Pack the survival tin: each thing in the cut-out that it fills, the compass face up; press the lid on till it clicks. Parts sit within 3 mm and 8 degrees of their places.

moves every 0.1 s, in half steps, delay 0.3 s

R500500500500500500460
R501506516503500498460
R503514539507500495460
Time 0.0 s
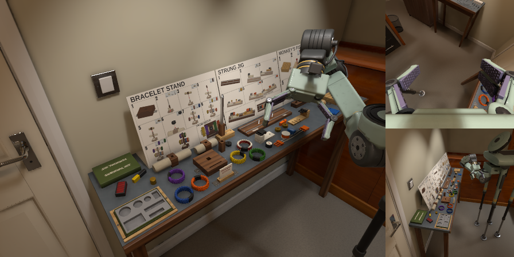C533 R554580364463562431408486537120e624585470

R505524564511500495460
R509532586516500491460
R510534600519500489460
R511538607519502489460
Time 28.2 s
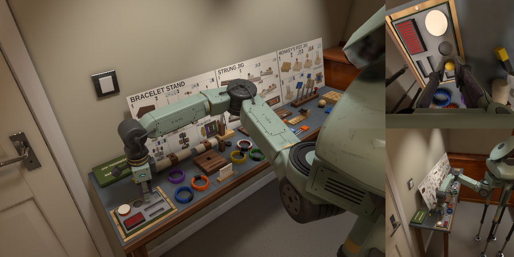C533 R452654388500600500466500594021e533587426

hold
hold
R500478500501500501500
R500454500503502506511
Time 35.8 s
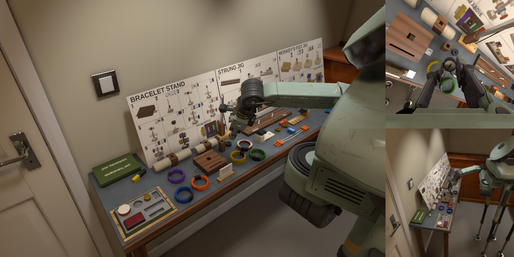C533 R530634442486589544536463585028e629587400

R403500445500472503500
R405500443501472504500
R408500443503472506500
R408500441505472509500
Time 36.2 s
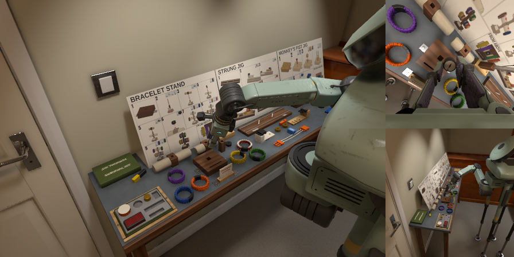C533 R508634431477589539518465592028e614584413

R408498438505474512500
R409498436504474507500
R411500438499472501500
R416500438492474491500
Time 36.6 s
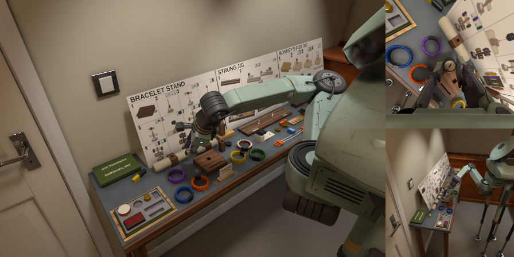C533 R488634419466587535501462593028e598582422

R424500437487476482500
R426500437485476478500
R431502439486476475500
R435504440487478474500
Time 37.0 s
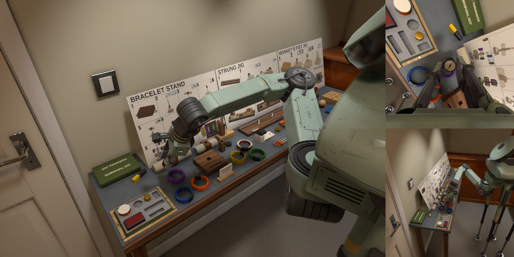C533 R469634405462589526482466592028e577580427

R436510442488480475500
R437524443490480474500
R447540451491478473500
R468556467493478477500
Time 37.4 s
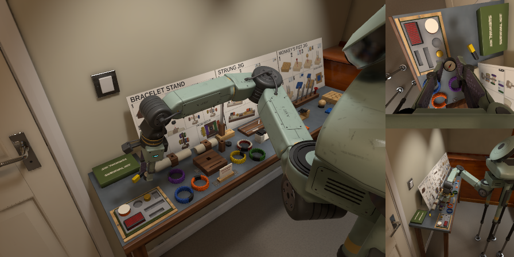C533 R454634392477597510461481590028e551578427

R488566487494482481500
R497558497496490487500
R500538500497496494500
R500520500
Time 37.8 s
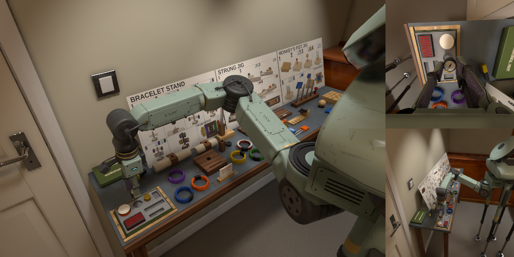C533 R444644383495600502445496583028e529582423

R500506500500500500500
hold
hold
R500500500
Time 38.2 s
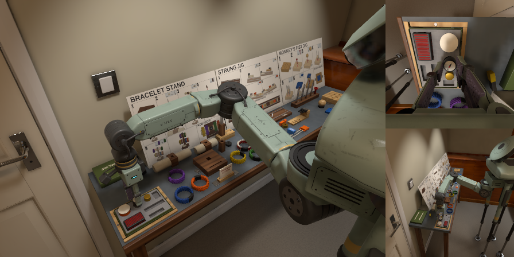C533 R444652383500600500442500581028e525587423

R500504500
R500510500
R501512499
R501510499
R500504500
hold
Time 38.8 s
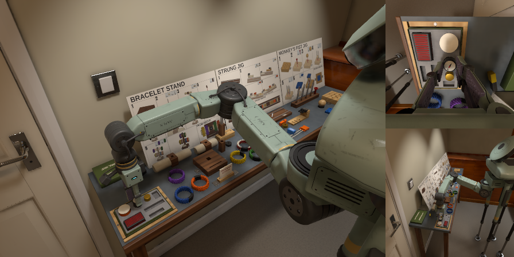C533 R444653383500600500442500582028e525588423

hold
R500504500
R500510500500500500510
R500510500500500500508
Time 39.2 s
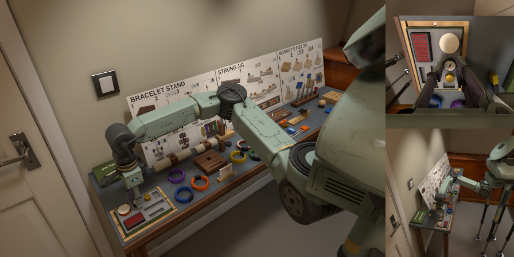C533 R444654383500600500442500582028e525588423

hold
hold
hold
hold
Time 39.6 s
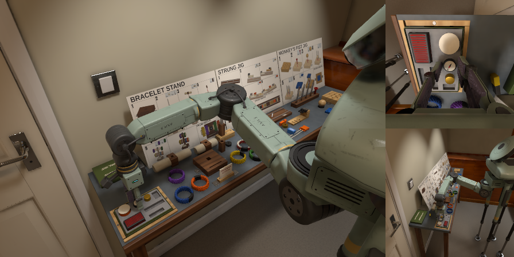C533 R444655383500600500442500582036e525589423

R500478500501500501500
R501452501504500507504
R505426506505500517500
R513412515509500524500e560462513
R538426536513500529500
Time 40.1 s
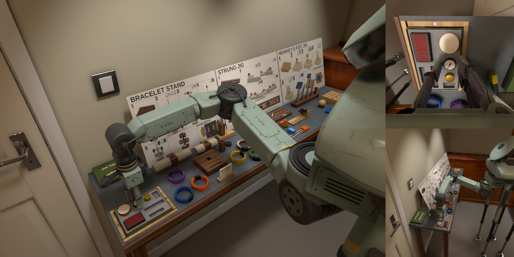C533 R444652383499600501442499582036e525588423

R563450557516500532500
R577474570518500529500
R582488572521500526500
R583496573524500524500
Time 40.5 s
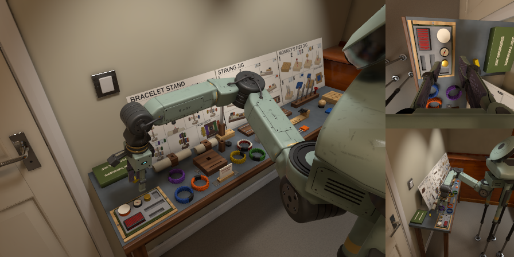C533 R450636388479597509444481581040e538580425

R586500573526502520500
R586500571521504508500
R587500569516504496500
R586502568510504488500
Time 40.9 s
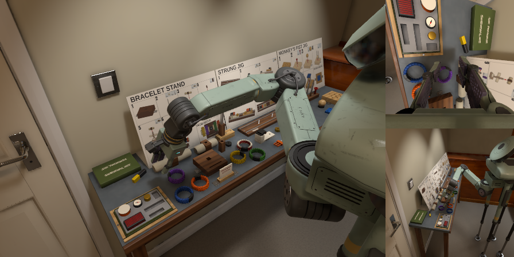C533 R468633404461588525450457575040e570580428

R590502566506504483500
R590500564505504482500
R592500565505504482500
R592500565506504483500
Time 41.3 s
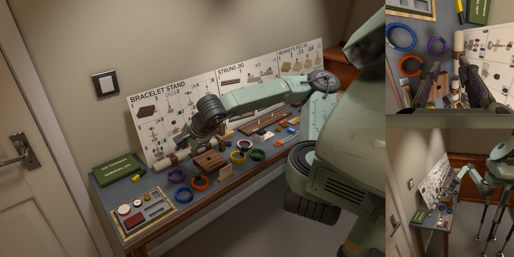C533 R487634418464586536451450571040e594582423

R593500564509504486500
R595500562510504488500
R593500561512504489500
R595500560515504489500
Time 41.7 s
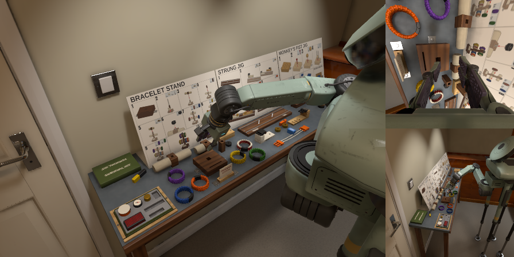C533 R507633432475588540447453570040e611583415

R596500558516504488500
R595500557519504488500
R595500557522506488500
R598500554522506485500
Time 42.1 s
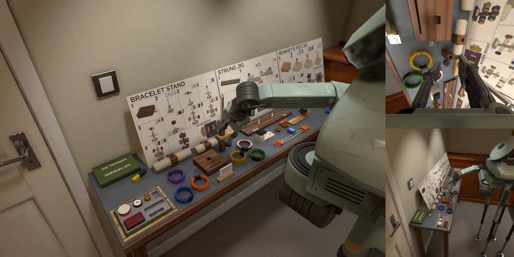C533 R528633445483585549445451567040e626586403

R598498554519506485500
R598500551505506485500e529510455
R600500550491504484500
R600502547477504486500
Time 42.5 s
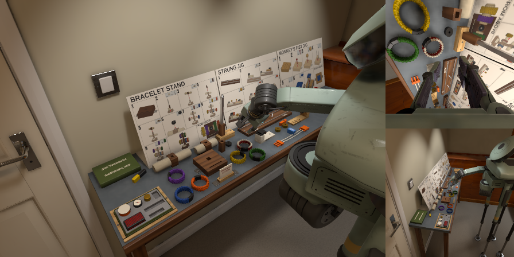C533 R549633457493578562442446561040e637589389

R598500546469504487500
R599500543465502491500
R599502543462502494500
R600504541462502497500
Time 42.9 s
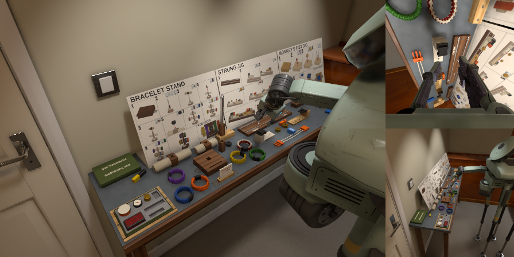C533 R574634469504586551439462569040e642588381

R597508541465500500500
R589526538466500504500
R578544532467500506500
R547558519471500504500
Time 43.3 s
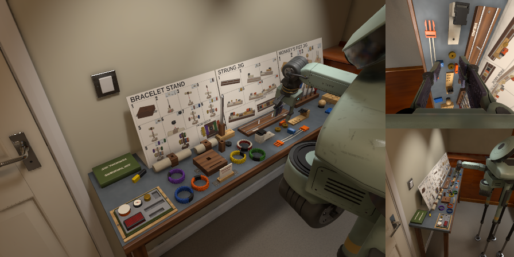C533 R593634477506596528438482577040e640587384

R517564506479500503500
R503558500487500501500
R500542500494500500500
R499520501
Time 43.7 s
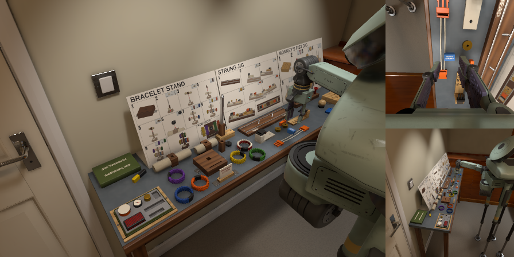C533 R607644482501600504439497579040e635592394

R500506500
hold
hold
R500510503
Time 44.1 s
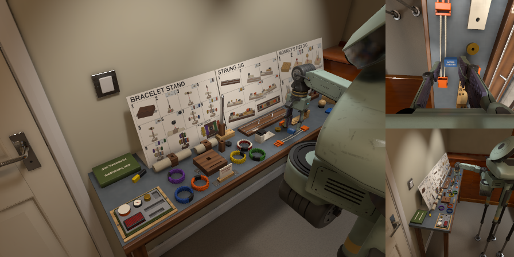C533 R607652483500600500438500579040e634596397

R498520504
R498524504
R500518503
R500508500
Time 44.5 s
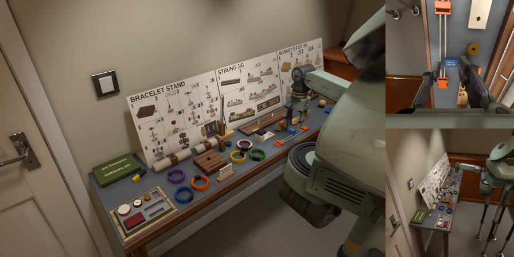C533 R607653483500600500438500579040e634596397

hold
hold
R500500500500500500484
R500502500
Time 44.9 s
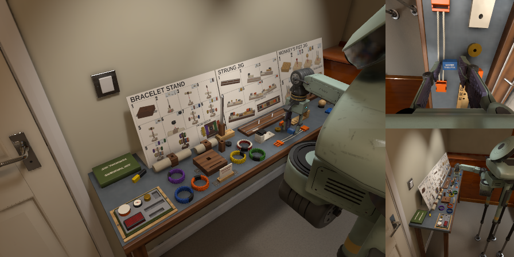C533 R607656483500600500438500579040e634598397

hold
hold
hold
hold
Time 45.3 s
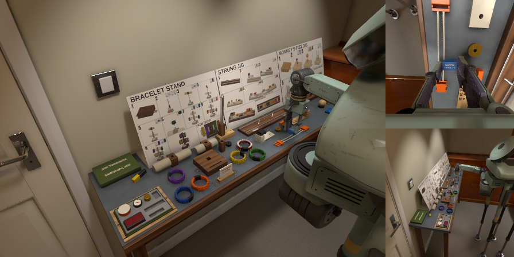C533 R607656483500600500439500579032e634598397

R500500500500500500490
hold
hold
hold
hold
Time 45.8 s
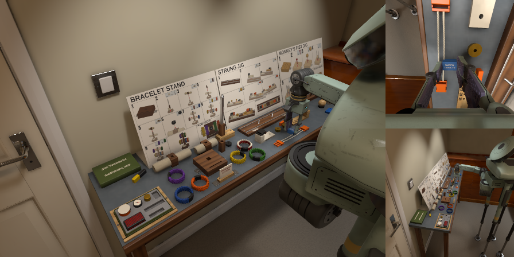C533 R607656483500600500439500579031e634598397

R500476500
R500448500503500500500
R496426498513500496500
R486418497523500493500
R458426487531500493500
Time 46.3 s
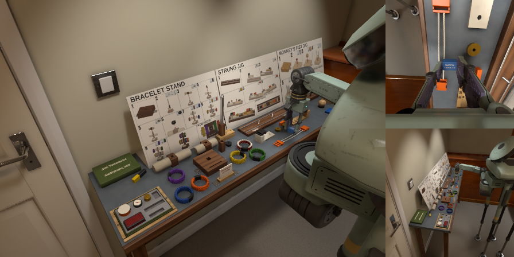C533 R607653483500600500438500579031e634598397

R433444474534500493500e522478456
R414468465536500495500e520486460
R404484463535500500500
R400494461535500503500
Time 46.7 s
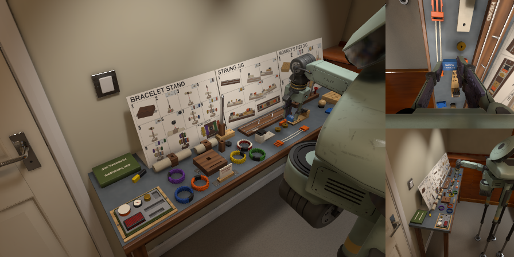C533 R601637481506598519438488578031e637589390

R401500460535498506500
R400500459535496509500
R404498457532496511500
R406500456526496514500
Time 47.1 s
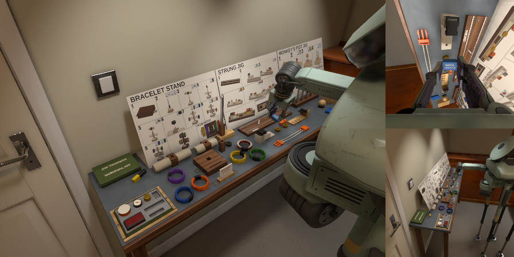C533 R580633473507589545438468572031e640586383

R403500453520496517500
R403500450505496517500
R405502449488494516500
R403502447478494515500
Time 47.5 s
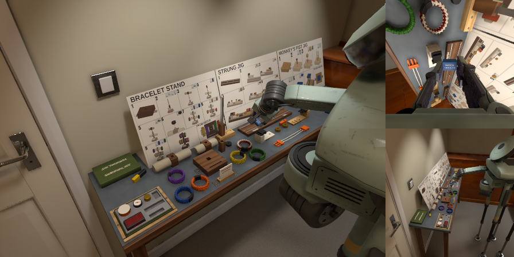C533 R559633463498577564440448561031e641587383

R405502446478494512500
R405500443478494512500
R406500442480496510500
R408500441483496511500
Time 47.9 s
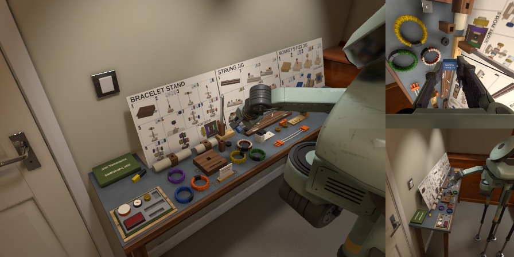C533 R537633452487581558444446563031e634587393

R411502441484496509500
R409500439485496511500
R408500438487496512500
R412500436491496514500
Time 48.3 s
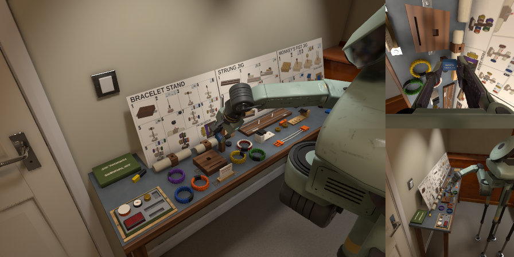C533 R515634438478587544446452569031e618583410

R414500435492496512500
R414500432488496511500
R414500432484498506500
R417502430479498498500
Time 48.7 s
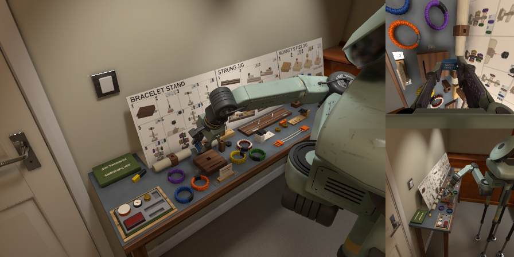C533 R497633426471588538449452571031e606582417

R418502428475498488500
R418502428473498482500e366500522
R421506428474498478500e359528520
R427524431477500475500e355538510
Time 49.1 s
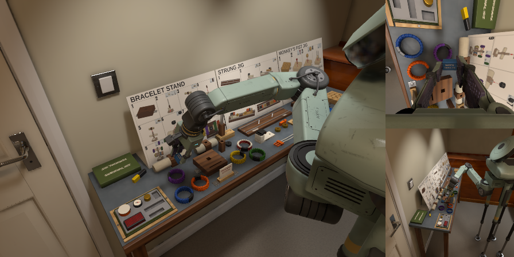C533 R479634411470592525448462576031e586579425

R435544440481500474500
R459560461486500475500
R485566484489500483500
R500554497493500490500
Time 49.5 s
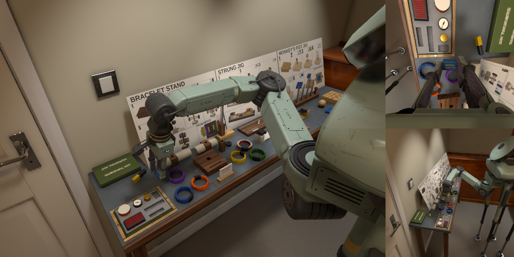C533 R462637396487599507443487581031e555582429

R503538500
R501520501
R499506501500500500500
hold
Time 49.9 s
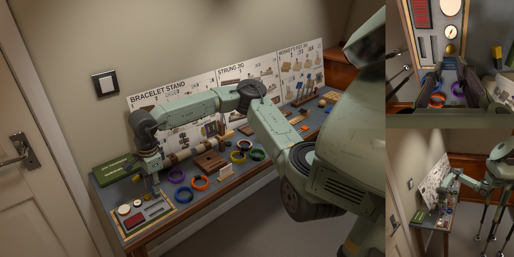C533 R458650392500600500442500582031e541588429

hold
hold
R503504500
R501510501
R500514500
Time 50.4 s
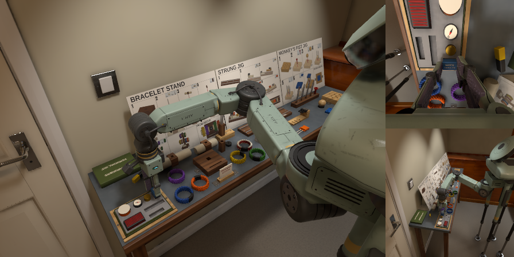C533 R458652392500600500442500581031e541590429

hold
hold
hold
R500506500
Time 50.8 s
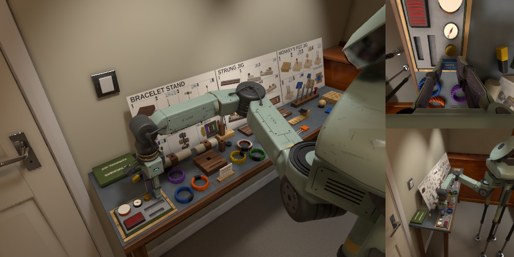C533 R458654392500600500442500582031e541591429

R500512500500500500510
R500510500499500499507
hold
hold
hold
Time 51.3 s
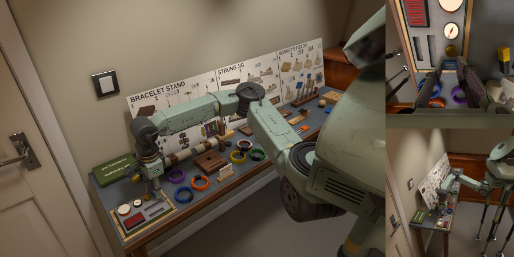C533 R458655392500600500442500582032e541591429

hold
R500478500503500503500
R501452501504500507481
R507426507506500516500
R518414516512500522500
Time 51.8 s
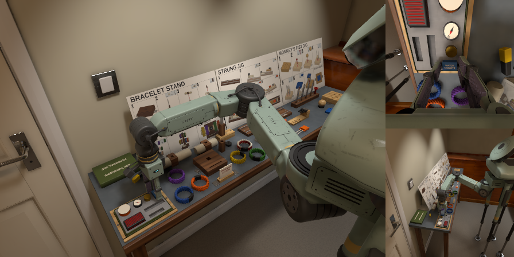C533 R458655392500600500442500581038e541591429

R541426536516498526500
R564450558520498528500
R579476572524500527500
R583490573527500524500
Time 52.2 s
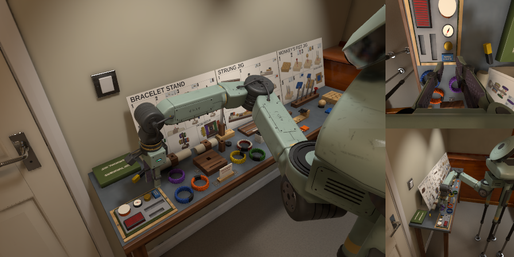C533 R460641394489599505443489581023e549584429

R584498572526500517500e630524482
R586500573524502508500
R586500573519504497500
R584500572512504489500
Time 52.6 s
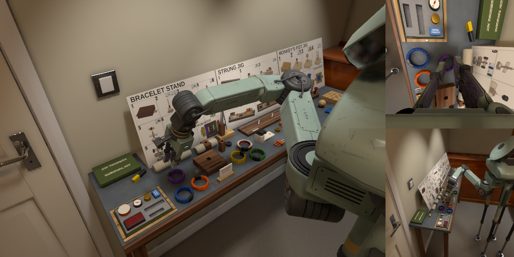C533 R476634408469592523447464576019e578583428

R587502572510502488500
R591502574513504488500
R589500571515504489500
R587498572516504491500
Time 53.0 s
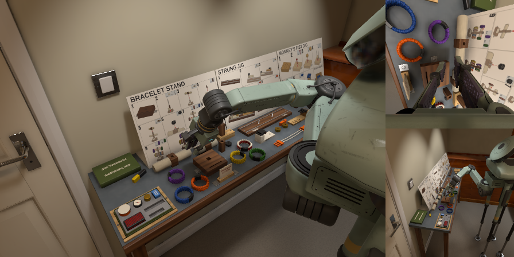C533 R495633424469588536448453571019e602587422

R590500572519504491500
R590500572523504490500
R587498569526504490500
R590498572530506489500
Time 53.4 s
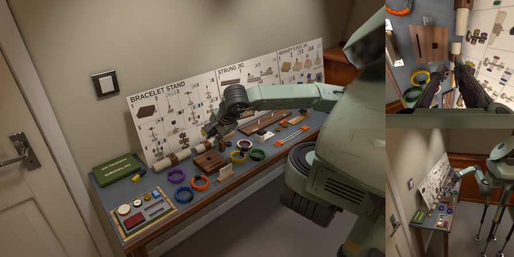C533 R517633442477585547446449566019e623591408

R590498572533506489500
R592500571529506487500
R593500569516506485500
R589500568501506483500
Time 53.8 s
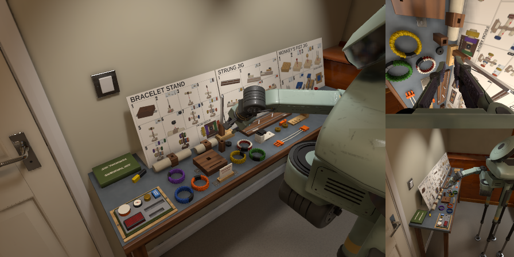C533 R535633455484577562444442559019e632593398

R592500568485506484500
R589500565472506485500e496482501
R590500564467504487500e487480512
R588502564464502490500e482482522
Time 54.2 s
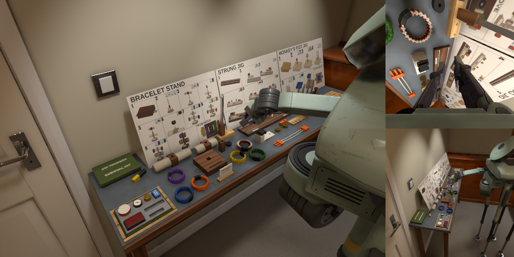C533 R555633470495570571440441554019e639593388

R590500564464502493500e476488533
R589502562463502495500
R588504561463500498500
R588508564463500501500
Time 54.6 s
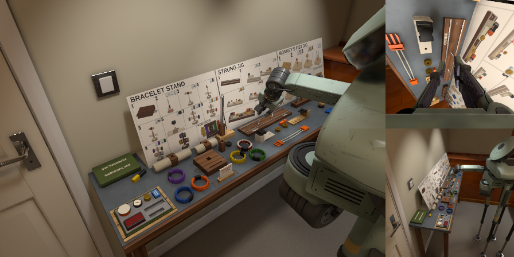C533 R575634484504585553436462567019e637589390

R584522559464500503500
R570542550464500503500
R544560530469500504500
R516568512477500505500
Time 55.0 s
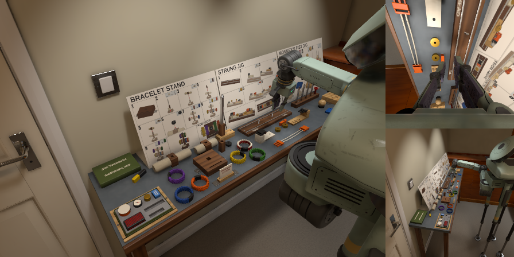C533 R594634497505596526436482575019e629589401

R506560503487500501500
R503544500493500498500
R500522500
R500506500
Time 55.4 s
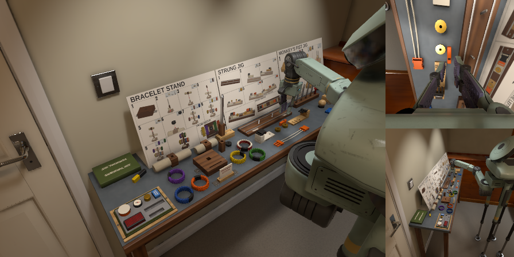C533 R604646504500600503436497577019e618595414

hold
hold
R499510501
R499520501
